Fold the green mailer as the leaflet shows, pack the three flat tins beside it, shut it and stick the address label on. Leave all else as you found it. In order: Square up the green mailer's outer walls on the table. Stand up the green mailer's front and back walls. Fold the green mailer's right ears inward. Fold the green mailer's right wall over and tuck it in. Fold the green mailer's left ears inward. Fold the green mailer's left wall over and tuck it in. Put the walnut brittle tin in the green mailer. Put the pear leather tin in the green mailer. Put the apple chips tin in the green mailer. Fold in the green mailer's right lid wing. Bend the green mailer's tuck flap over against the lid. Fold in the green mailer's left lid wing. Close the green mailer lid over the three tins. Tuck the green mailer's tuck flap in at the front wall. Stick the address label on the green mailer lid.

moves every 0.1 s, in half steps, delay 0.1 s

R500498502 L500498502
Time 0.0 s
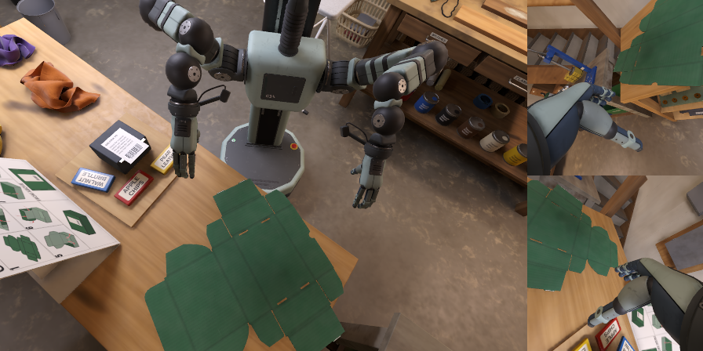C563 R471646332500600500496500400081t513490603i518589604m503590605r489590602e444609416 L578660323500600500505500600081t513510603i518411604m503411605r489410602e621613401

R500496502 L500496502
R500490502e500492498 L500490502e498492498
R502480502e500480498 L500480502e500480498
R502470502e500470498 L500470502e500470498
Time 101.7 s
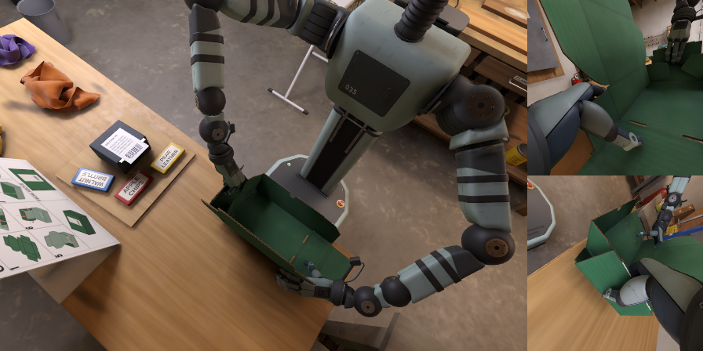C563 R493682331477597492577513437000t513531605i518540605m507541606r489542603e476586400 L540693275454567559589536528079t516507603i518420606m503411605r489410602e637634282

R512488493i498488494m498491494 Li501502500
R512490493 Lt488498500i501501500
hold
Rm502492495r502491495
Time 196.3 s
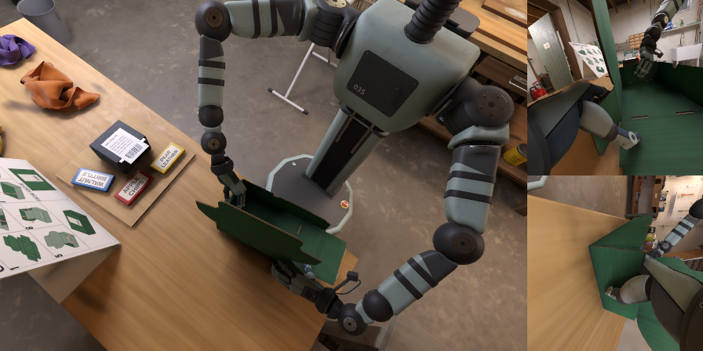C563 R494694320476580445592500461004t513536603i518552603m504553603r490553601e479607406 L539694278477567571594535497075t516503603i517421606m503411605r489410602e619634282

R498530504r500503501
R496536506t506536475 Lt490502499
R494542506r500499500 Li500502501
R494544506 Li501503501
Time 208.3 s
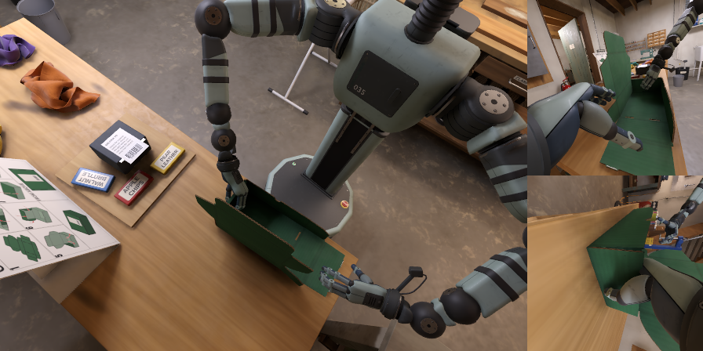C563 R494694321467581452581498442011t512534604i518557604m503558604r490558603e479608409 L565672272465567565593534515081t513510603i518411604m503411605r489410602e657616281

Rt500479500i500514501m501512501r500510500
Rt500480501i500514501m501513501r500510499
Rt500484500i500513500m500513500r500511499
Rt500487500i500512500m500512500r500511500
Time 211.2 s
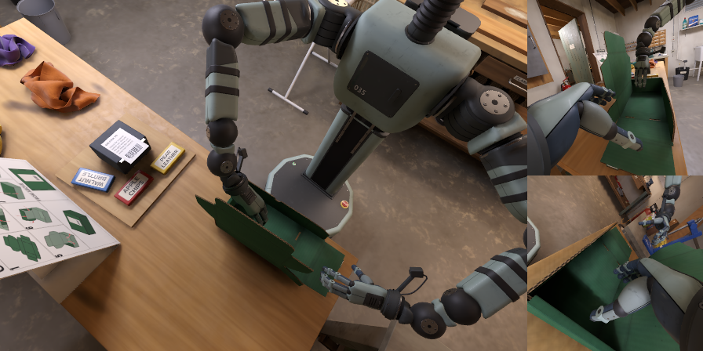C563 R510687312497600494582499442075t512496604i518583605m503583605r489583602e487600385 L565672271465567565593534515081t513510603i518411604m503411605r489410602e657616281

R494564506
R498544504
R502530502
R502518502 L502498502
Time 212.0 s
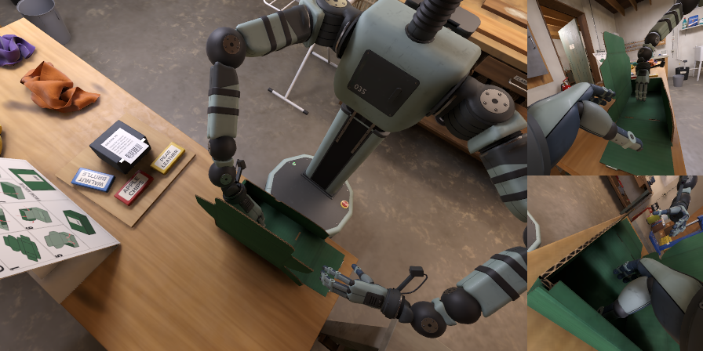C563 R509697312498600493582498443075t512495604i518583605m504582605r489583602e488607383 L565672272465567565593534514081t513510603i518411604m503411605r489410602e657616281

Rt501502501m499503501 Li499500500m500503500
R498514506i500501500 Li498500500m500520498r500513501
Li496500500m501543484r501541492
Rm499504501 Li496500500m502548463r502554467
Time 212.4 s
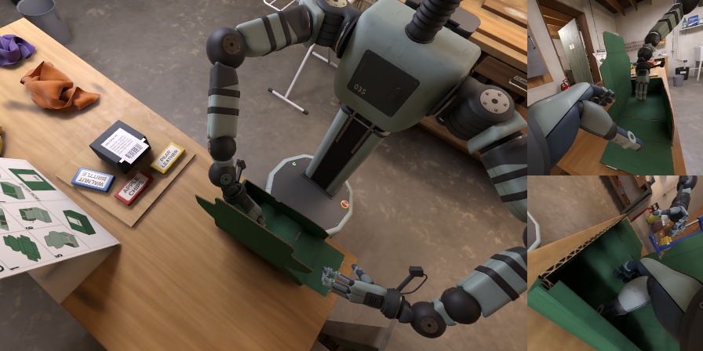C563 R509697312498600493582498443075t513495605i518583605m504582605r489583602e488607383 L565672272465567565593534514077t513510603i516411604m503431603r489425603e657616281

Lm502531462r502541457
Lm501512475r502518461
Rt501502500m498504501
Rm498505501 Lm500501495r500500493
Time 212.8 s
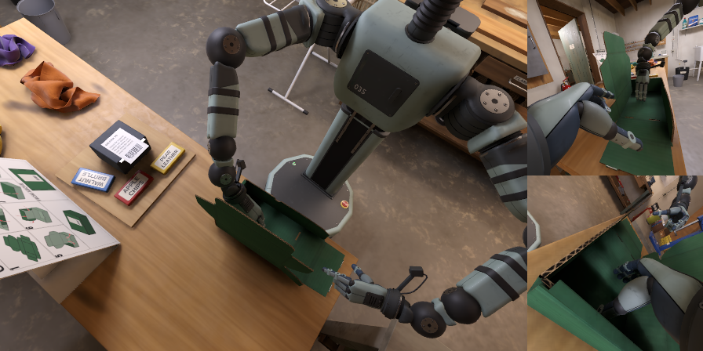C563 R509697312498600493582498443075t513495605i518583605m504582605r489583602e488607383 L565672272465567565593534514060t513510603i513412604m505463566r492466558e657616281

Lr500500498
hold
Rt501502500m498505500
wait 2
R500516504m498505500 L494500504501484480500
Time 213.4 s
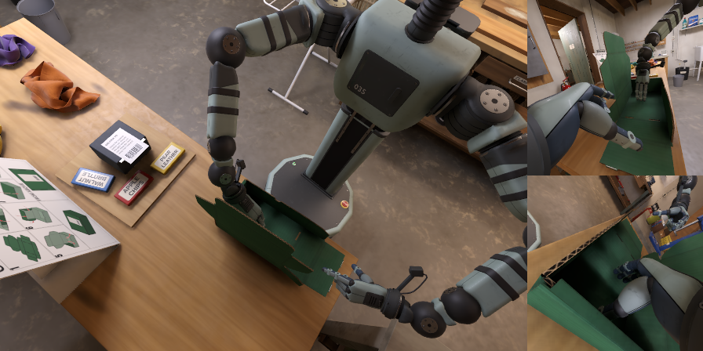C563 R509697312498600493582498443076t513495604i518583605m503583605r489583602e488607383 L565672272465567565593534514060t513510603i513412604m505463562r492466556e657616281

L490502505500470458500
L488502505499464448500
Rt501503501m499504501 L488502505499466448500
Ri500499500 L486502505499466448500
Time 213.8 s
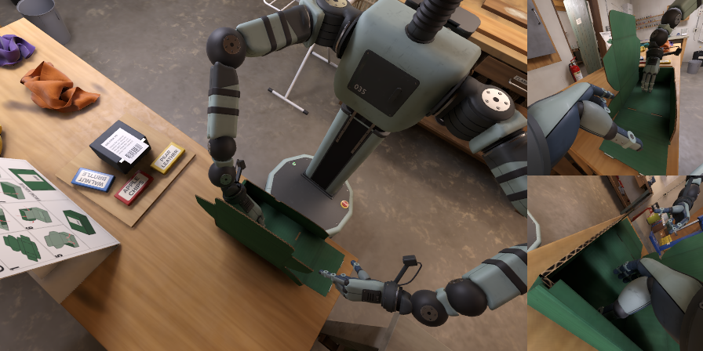C563 R509697312497600493582498443076t513495604i518583605m503584605r489583602e488607383 L564673272473576559594507534060t513510603i513412604m505463562r492466556e658610281

L482504499499466450500
L467512476498472458500
Rt501503501 L450522459500480470500
Rm500503501 L442540465499488484500
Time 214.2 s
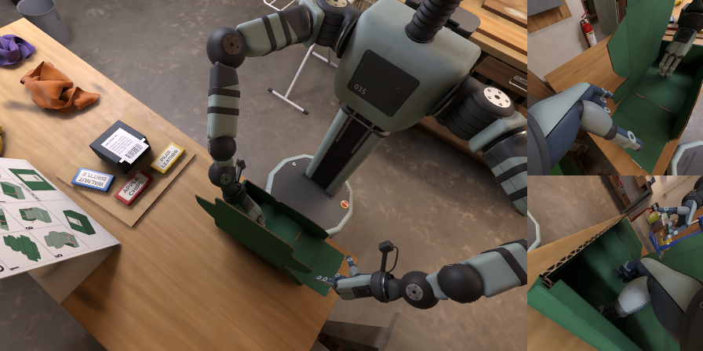C563 R509697312497600493582498443076t513495604i518583605m503584605r489583602e488607383 L559675270487583554582478554060t513510603i513412604m505463562r492467556e645605277

Rt501504501 L447552487
Rt500504501 L475544529498500498500e472526497
R500518506 L501526562496502498500e508518500
L512512583488504491500e512504501
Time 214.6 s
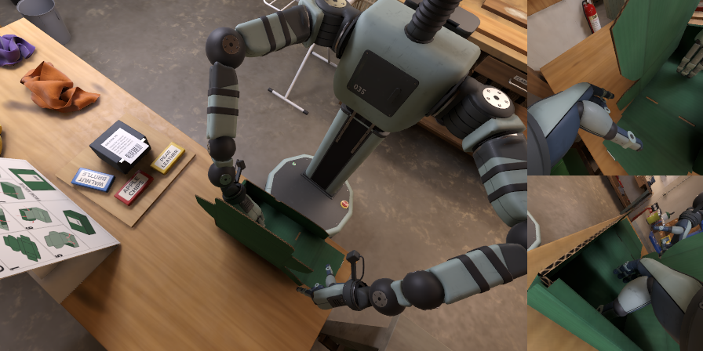C563 R509697312498600493582498443075t514495605i518583605m504584605r489583602e488606383 L550683269489584554578474556060t513510603i513412604m505463562r492467556e637608276

L503502590479510485500
L477498589467514478500i500499500
Rm500503500 L452498578461516476500i500499500
L435504557459514488500
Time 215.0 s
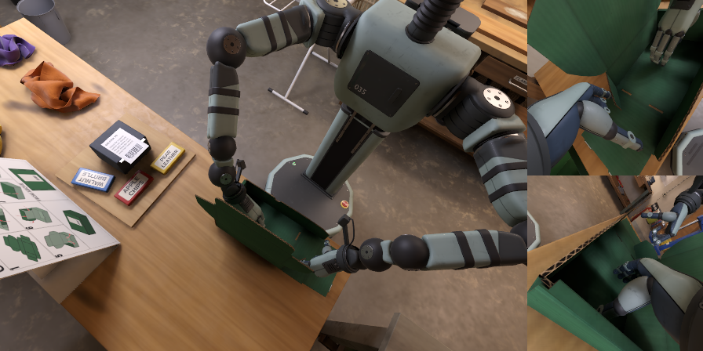C563 R509697312497600493582498443075t513495605i518583605m503584605r489583602e488607383 L550685288503593537579475556061t513510603i512411604m505463562r492467556e627605276

Rt499504500m500502500 L428508534460510502500i501499500
L435508511472506509500
L448508495484502509500
L463506486492500510500i501498499e482518503
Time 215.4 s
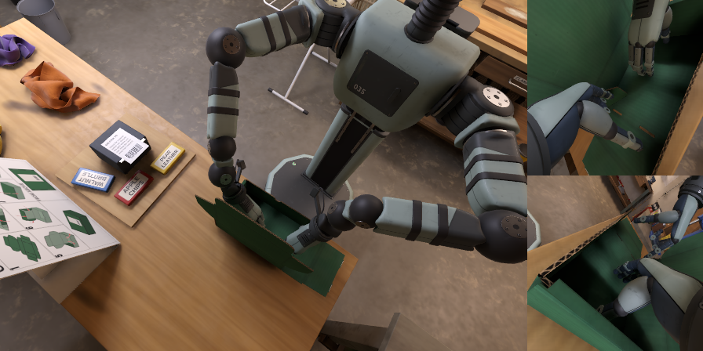C563 R509697312497600493582498442076t513495604i518583605m503584605r489583602e488607382 L536686293504599514583489555060t513510603i513412604m505463562r492467556e612604279

Rt499504501 L477502485
Ri500501500m499501501 L510498497504500498500i501497499
L544494510510500491500
Rm500500501 L564490509519498489500i500497499
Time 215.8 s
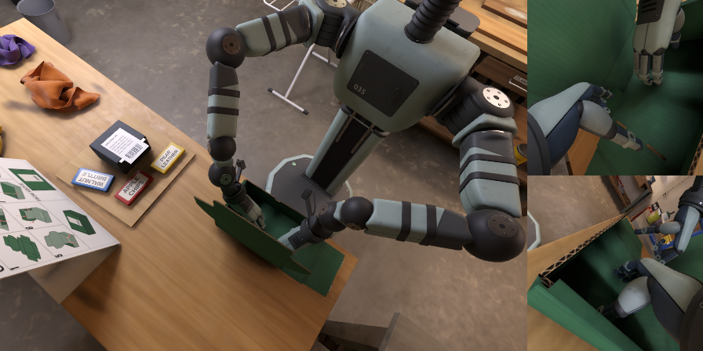C563 R509697312497600493582498442076t513495604i518583605m503584605r489583602e488607382 L535687292503599513583490555061t513510603i514411604m505463562r492467556e613605278

L566486497527496489500
Rt499504501i500499500m500500501 L559476483530494496500i499500500
L545466476528492503500i499501501
Rm500500501 L529450479520494505500
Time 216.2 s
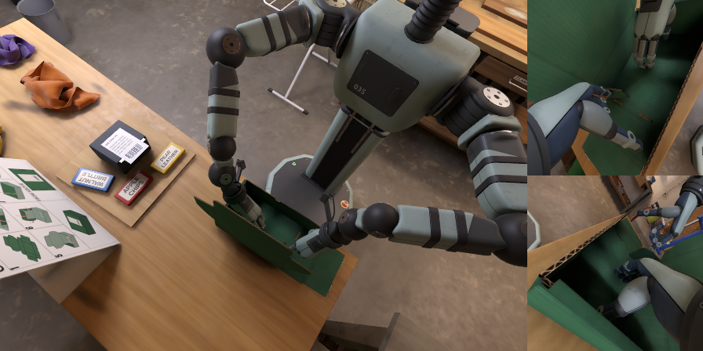C563 R509697312497600493582498442076t513495604i518583605m503584605r489583602e488607383 L548682291507595531580476555062t513510603i513409603m505463562r492467556e628603276

Rm500500501 L515440485512496505500
Rm500500501 L506458492506498502500e520490501
Rt499505501
hold
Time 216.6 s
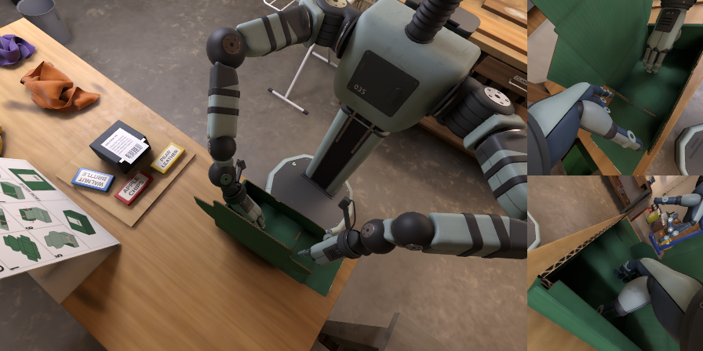C563 R509697312497600493582498442076t513495605i518583605m503584605r489583602e488607383 L551673288503592539579474555061t513510603i513411604m505463562r492467556e634600276

hold
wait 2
Rt498506500m500499501 L498500500
L498502498
hold
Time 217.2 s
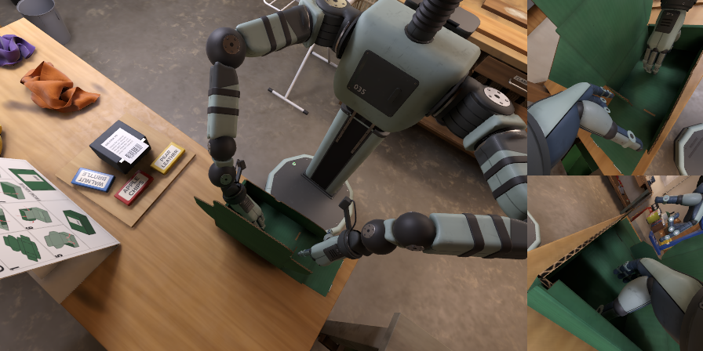C563 R509697312497600493582498442076t513495604i518583605m503584605r489583602e488607383 L551673288503592539579474555061t513510603i513411604m505463562r492467556e633600276

hold
hold
Rt498506501 L527500517496520496500
L556500533492540494500
Rm500498501 L576500544490552492500
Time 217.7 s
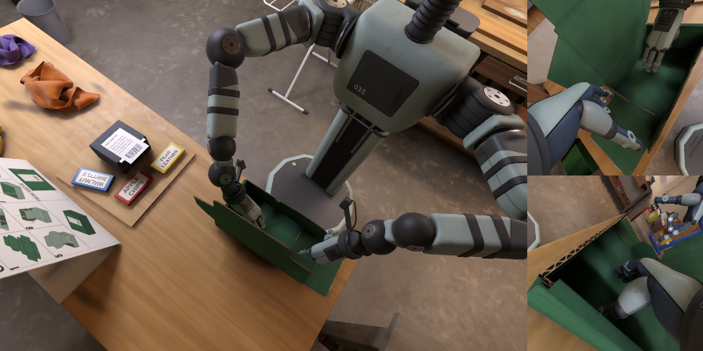C563 R509697312498600493582498442076t513495604i518583605m503584605r489583602e488607383 L554673290509593536584474548061t513510603i513411604m505463562r492467556e637599276

Rt498507501 L582500548491556490500
Rt498507502 L584500550491558488500
L580506548491556488500e532500504
L552534537493542490500
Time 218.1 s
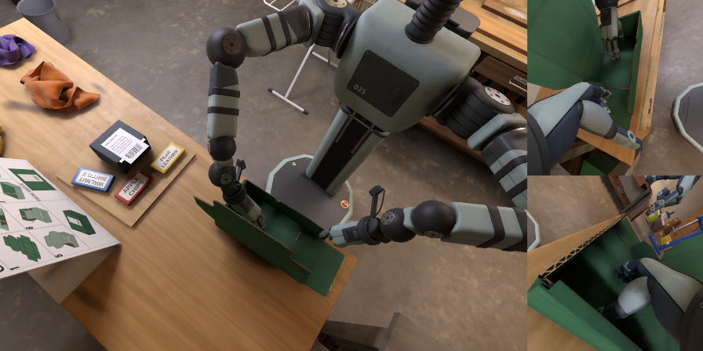C563 R509697312497600493582498442076t513495604i518583605m503584605r489583602e488607383 L573674299527594521594469513061t513510603i513411604m505463562r492467556e645597278

L519558519496524494500
Rt499507501 L483552487
L456530456500502500500
L437510449
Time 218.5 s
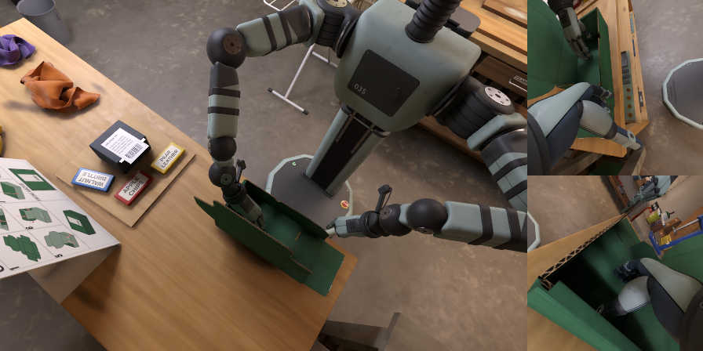C563 R509697312497600493582498442075t512495605i518583605m503584605r489583602e488607383 L576682301534593514594466499061t513510603i513411604m505463562r492467556e642601277

L426502458
Rm501498501 L419498484
L417498510e422504504
Rt498508501 L430498539e427508508
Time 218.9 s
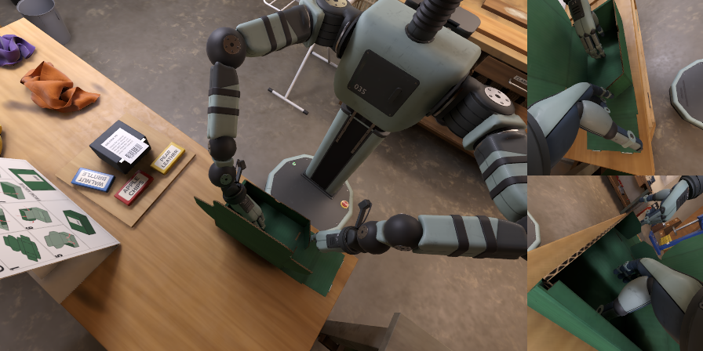C563 R509697311497600493582498442076t513495605i518583605m503584605r489583602e488607383 L559684294534593514594466499060t513510603i513412604m505463562r492467556e624601277

Rt498508501m500497502 L445500557e439506509
L467500562e449504511
L481500555e466500508
L496500544e482504505
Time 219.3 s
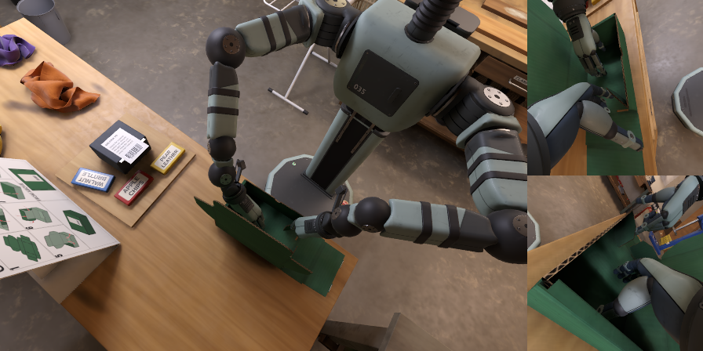C563 R509697312497600493582498442075t513496605i518583605m503584605r489583602e488607383 L550684304534593514594466499060t513510603i512412604m505463562r492467556e616601278

L505502528
L506500492i501499499
Rm501496501 L504498458
L511498442
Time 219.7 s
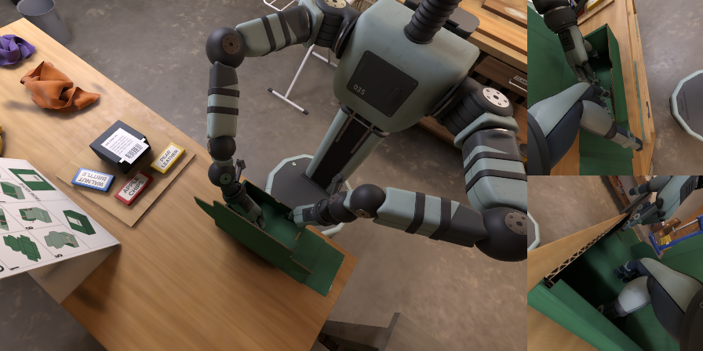C563 R509697312498600492582498442075t513496605i518583605m503584606r489583602e488607383 L550684309533593514594466499061t513510603i513411603m505463562r492467556e614602278

L521498441i500502501
Rm500496500 L529496449i500501501
L534490462
Rm500496500 L535478472
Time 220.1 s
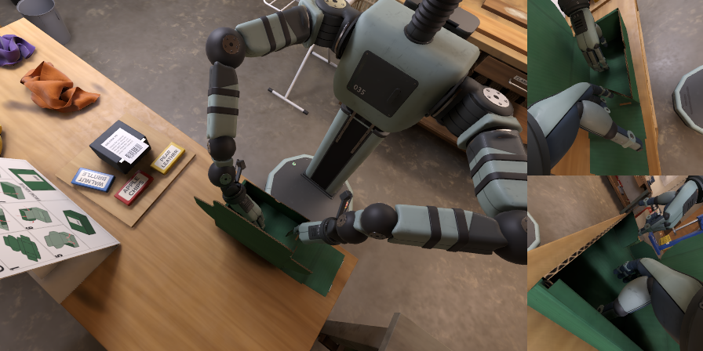C563 R509697312498600493582498442075t513495605i518583605m504584605r489583602e488607383 L553683297533593514594466499061t513510603i513411603m505463562r492467556e621601277

L535466478
Rt498508501m500496501 L529454487
L520450495e526480501
Rm500495501 L510466499
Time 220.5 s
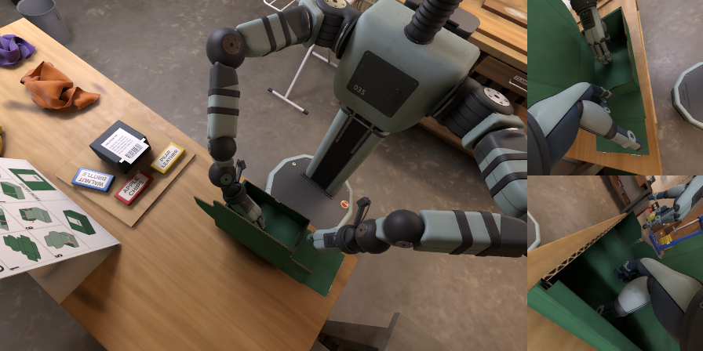C563 R509697312497600493582498442076t513495604i518583605m503584605r489583602e488607383 L561676292533593514594467499061t513510603i513411604m505463562r492467556e629597277

hold
hold
L498500502
hold
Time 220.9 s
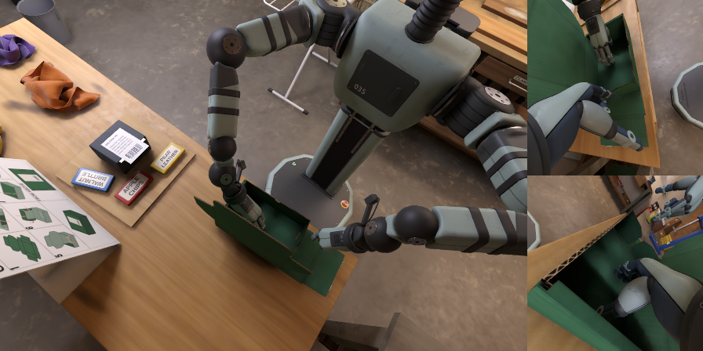C563 R509697312497600493582498442076t512495604i517583605m503583605r489583602e488607382 L562672292533593514594467499061t513510603i513411604m505463562r492467556e632595277

L500500498500502502500t500498500i500507501
Rm501495502 L499508484497506514500t500495501i500511497
R500520506i500501501 L498514470495512526500t500492501i500513493
L498518462494514532500t500491497i500511489
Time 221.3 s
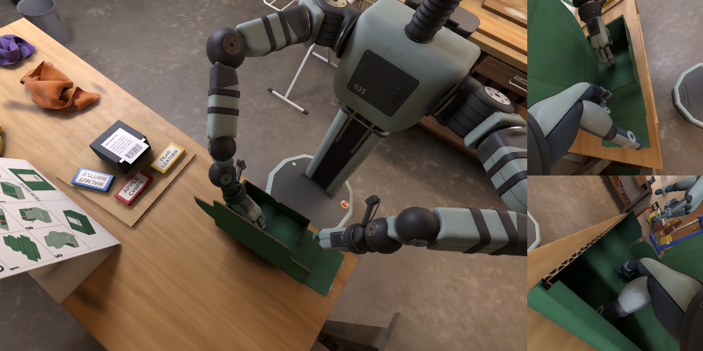C563 R509697312497600493582498442076t512495604i517583605m503584605r489583602e488607382 L562673291530595513595470498055t513508604i513418604m505463562r492467556e634596277

L498518460494514532500t500489491i500509490
Ri500499500 L498520460494514532500t500489487i500504494
Rt499508501i500502499m500497500 L500522462496516534500t500490489i500503497
Rt500512501i500498500 L504524464496518532500t499495501i500505498r500500499
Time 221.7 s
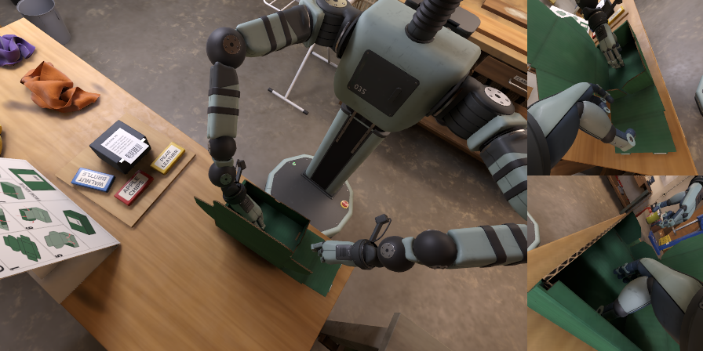C563 R509697311498600492582498442076t512495604i517583606m503583605r489583602e488607383 L560677281506600506599495487034t514493595i513431592m505463562r492467556e647604277

Rt500518502i500494502m500495500 L508528466498520530500t499502500i500500499
Rt501517502 L511532473500522530500t500499498i499500500
Rt500512502i500496501m500497501 L515538479503524526500t500496498i501505499
Rt500509502i500498501 L521542483505528524500t501486498i502513497m500500497r500500498
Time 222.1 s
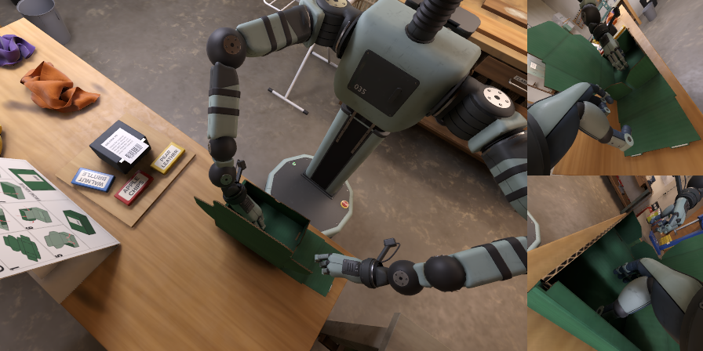C563 R509697311497600493582498442075t512495604i517583606m503583605r489583602e488607382 L561682275487599506595514474031t513492594i513433591m505463562r492466555e652608278

Rt500510502i500497501 L525544487507528520500t500501499i500499500m500501500r500500501
L524544493507526516500t500501498i500497501m500500501r500500501
Rt500514502i500496501m500496501 L518540495505522514500t500506498i499491502m500500502
Rt501520501i500492501m500495500 L510532497504512508500
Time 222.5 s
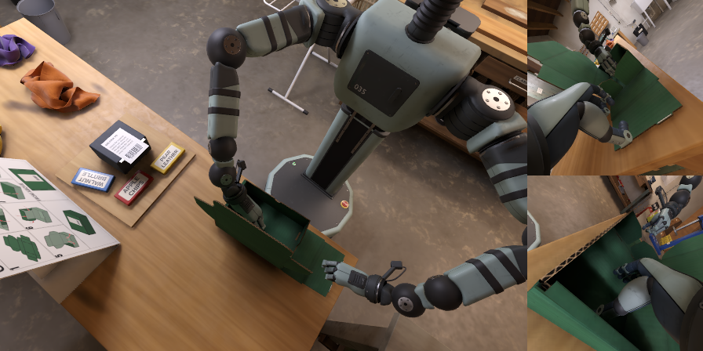C563 R509697311497600493582498442075t512495605i517582606m503583605r489583602e488607382 L566692272473595515584531455025t513487592i514435591m505464562r492467556e650615279

Rt501524501i500491502m500494501 L504524500502504502500
Rt501524501i500490502m500493501 L498520502
Rt501522501i500491502m500496501 L498518502
Rt501516501i500494501m500497500 L498510500
